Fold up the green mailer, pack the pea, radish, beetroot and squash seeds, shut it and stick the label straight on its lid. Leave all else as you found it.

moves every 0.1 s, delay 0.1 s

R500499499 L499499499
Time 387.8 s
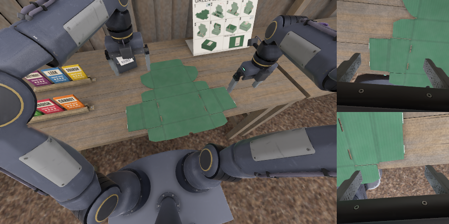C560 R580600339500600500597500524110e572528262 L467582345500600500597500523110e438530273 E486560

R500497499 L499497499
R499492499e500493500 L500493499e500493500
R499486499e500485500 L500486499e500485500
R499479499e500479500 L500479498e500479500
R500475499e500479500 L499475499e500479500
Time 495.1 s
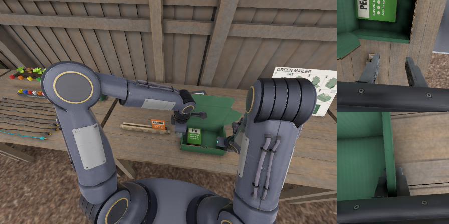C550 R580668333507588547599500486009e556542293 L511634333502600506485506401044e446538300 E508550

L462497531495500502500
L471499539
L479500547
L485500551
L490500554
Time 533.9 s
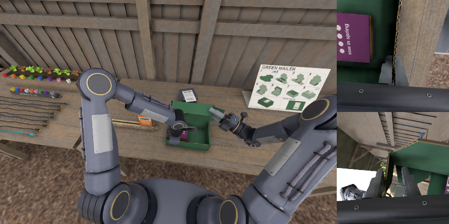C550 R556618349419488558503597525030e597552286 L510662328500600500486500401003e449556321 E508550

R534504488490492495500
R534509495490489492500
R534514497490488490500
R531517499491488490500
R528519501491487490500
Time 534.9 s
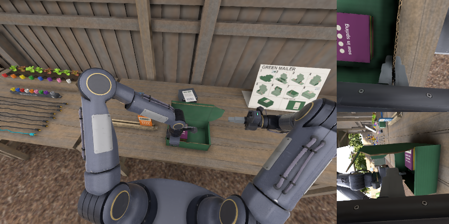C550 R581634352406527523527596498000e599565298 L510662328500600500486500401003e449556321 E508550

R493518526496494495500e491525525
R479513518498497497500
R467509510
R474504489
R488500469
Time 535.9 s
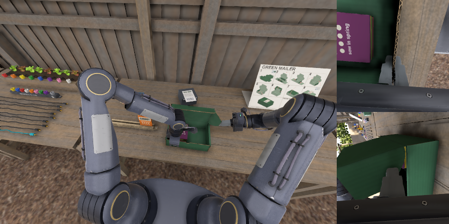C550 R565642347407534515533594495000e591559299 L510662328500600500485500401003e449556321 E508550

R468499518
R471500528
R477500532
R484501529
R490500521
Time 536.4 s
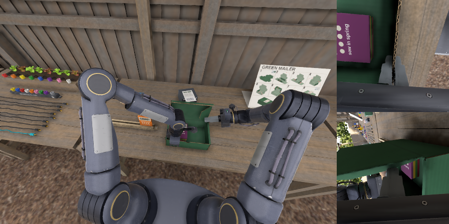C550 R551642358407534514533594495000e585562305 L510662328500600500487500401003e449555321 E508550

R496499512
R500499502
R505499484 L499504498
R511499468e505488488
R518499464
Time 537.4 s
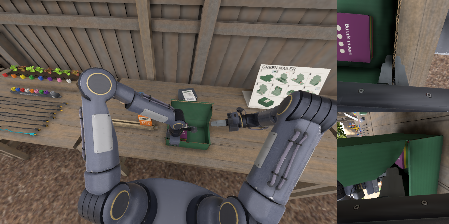C550 R565644348409540513539592494000e590560300 L510662328500600500487500401003e449556321 E508550

R514521513499500490500
R506524523499500490500
R499525533499500491500e488521522
R497524536499500492500
R496514524
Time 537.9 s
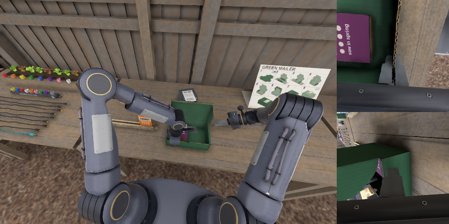C550 R570656359417554512554584492000e587568309 L510662328500600500487500401003e449555321 E508550

R498504509500501498500
hold
hold
L499504498500501500528
hold
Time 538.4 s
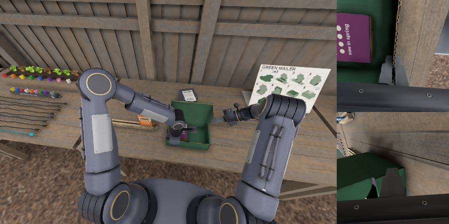C550 R570658363419557512556582491000e586570309 L510662328500600501487501401003e449555321 E508550

hold
hold
hold
hold
L500499499
hold
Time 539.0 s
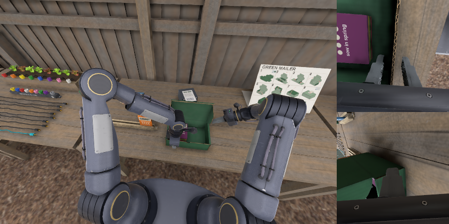C550 R570658363419557512556582491000e586569309 L510663328500600500486500401031e449556321 E508550

L500496500
L500476500
L499454500500499500524
L501442500e481480478
L503441501
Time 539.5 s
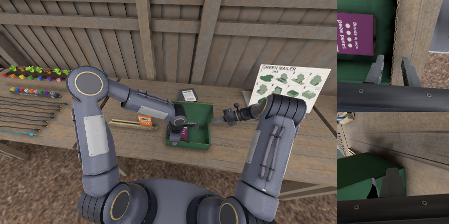C550 R570658363419557512556582491000e586569309 L510648328500600501487500401033e444550314 E508550

R500500500 L507444504
R498500500 L512444506
R488502501500499500500 L517445507
R477504503 L521447509
R472505503500499500500 L525451513
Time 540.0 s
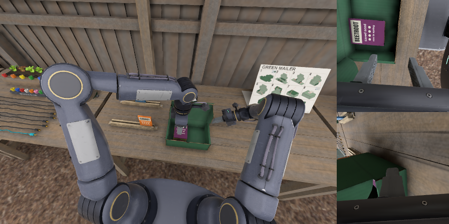C550 R565659364419557511556582492000e585570310 L517619332500600500487500401055e445544308 E508550

R473504503500499500500 L529455517
R483502501 L533462522
L535468526
L532477531
L525486535
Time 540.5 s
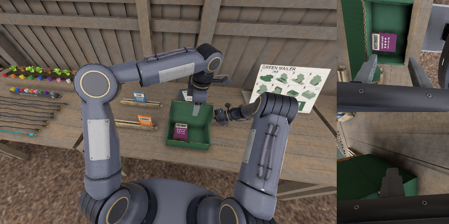C550 R558661365418557511556582492000e582569311 L534600343500600500486500401055e462548313 E508550

L516495545
L510502548
L504504533
hold
R499499499
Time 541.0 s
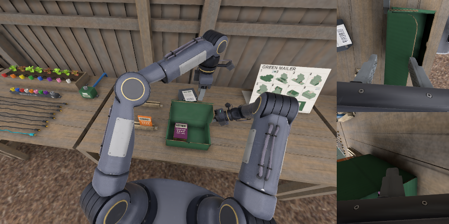C550 R558661365418557511556582492000e582569311 L539599361500600499487499401055e475557318 E508550

hold
hold
hold
L498500499
hold
L498500500
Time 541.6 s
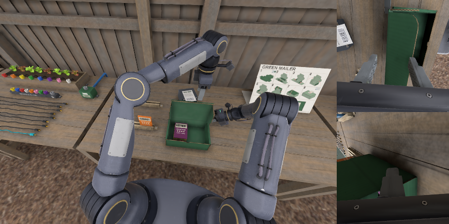C550 R558661365418557511556582492000e582569311 L539599361499600500487500401055e475557318 E508550

hold
hold
hold
R499499497 L499513499e495506507
R499499495 L499527500
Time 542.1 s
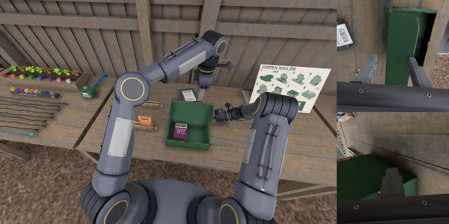C550 R558661365418557511556582492000e582569311 L539601361500600500487500401055e474557319 E508550

L499536500
L499533498
R499499499 L498529494
L497523488501500499500
L496519480502500499500
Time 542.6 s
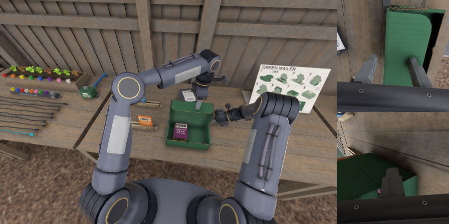C550 R558661364418557511556582492000e582569311 L538617359500600500487500401055e469559322 E508550

L495518473503500500500
L495519471504500500500
L495522473505500500500
L495525476505500499500
L495527478506500499500
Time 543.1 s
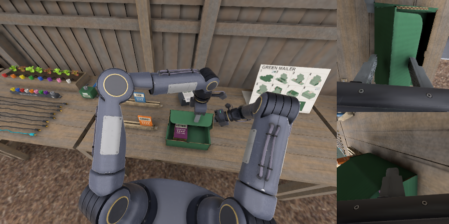C550 R558661364418557511556582492000e582569311 L537628346501600507487507401055e463554319 E508550

L496527480507500499500
L497527481509500499500e501496496
L497524485513500499497
L497522489516500499496
L498520491517500498509
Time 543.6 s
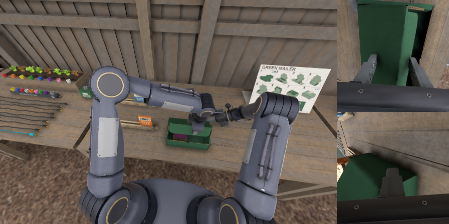C550 R558661364418557511556582492000e582569311 L536640338504596527488527405054e463549315 E508550

L498519492517500498500
L498517494516500498500
L498514495513500499500
L499508497507500499500
hold
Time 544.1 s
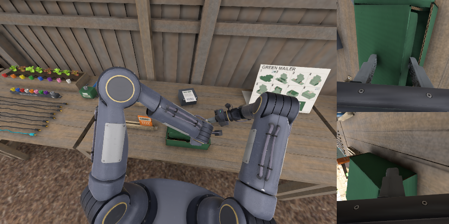C550 R558661364418557511556582492000e582569311 L535648335506587550489550414056e471546309 E508550

L499500499
hold
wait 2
L499500498493500501529
L498500497486500502500
L498501496483500502500
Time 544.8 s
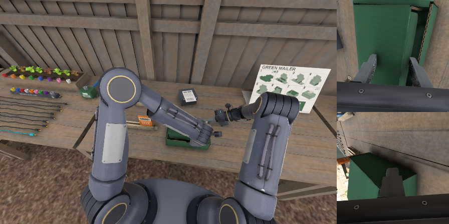C550 R558661364418557511556582492000e582569311 L535648335506588547489547413056e471547310 E508550

L498502495482500503500
L499502492482500502500
L499503488483501502500
L498507488484501502500
L499512491486500502500
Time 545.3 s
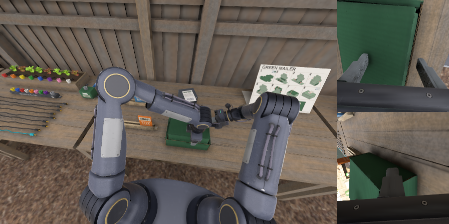C550 R558661364418557511556582492000e582569311 L535649331502599516487516402085e465553318 E508550

L499513495491500501500
R502498499500500500540 L499512497496500500500
R519489496500500500540
R535481495501500499540e510496493 L499501499
R532477495502498498540 L498490499500500499500e492499501
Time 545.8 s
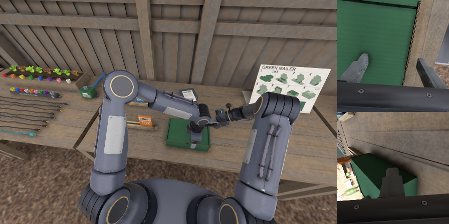C550 R563658363418557511556582492010e585568309 L535653330501600505487506401085e466557321 E508550

R518477498505495495526 L496479501499500496500
R503479500513488488500 L486481509498500489500
R494480503520481481500 L475491518497501482500
R488481505523478477500 L465498525496501480500
R485481507524477476500 L461499528496501481500
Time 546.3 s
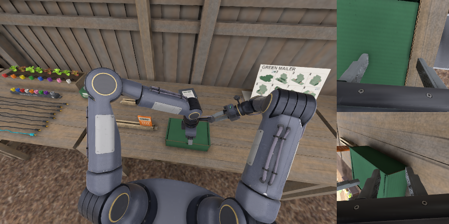C550 R569648363429570509570568521043e579556303 L528648335518598502487505401084e444556321 E508550

R484481508524477477500 L459500528497501481500
R483482509524478477500 L460501525497500481500
R483485509524478477500 L468503518498500484500
R483489510524477477500e478481481 L479506509498500489500
R483494513523478478500e479487486 L491510502499501495500
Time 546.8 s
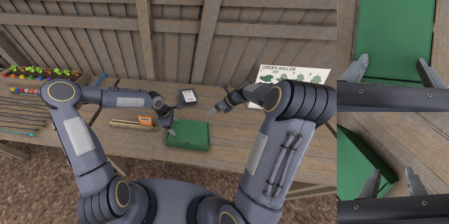C550 R561639368457588521570517570043e568543292 L510648347548588497487504401084e417566318 E508550

R481497517524478477500 L496513500
R480501522524478477500 L498509499
R480503527524477477500
R481507532524478478500
R481510535525478478500
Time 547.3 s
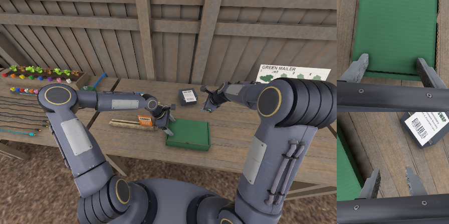C550 R552639378479588543536466587043e561540290 L508651348551586496486503401084e415568318 E508550

R484517537524478478500
R484521538523479478500
R490515526515487486500
hold
hold
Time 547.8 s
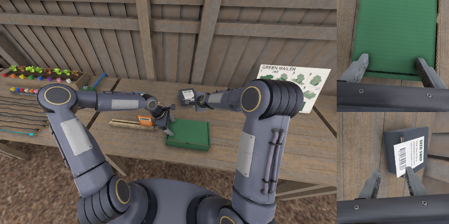C550 R543647395488572568488430571043e560549300 L508651348551586496486503401084e415568318 E508550

hold
hold
hold
R501500499
R501500500
hold
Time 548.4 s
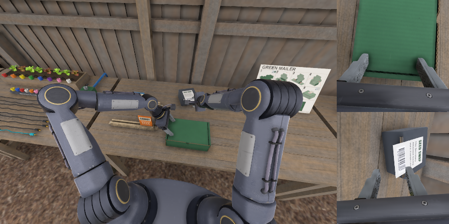C550 R544647396488571569488430570043e561549301 L508651348551586496486503401084e415568318 E508550

hold
L499503499
hold
R499504504
R496512515
R494515522
R494510525
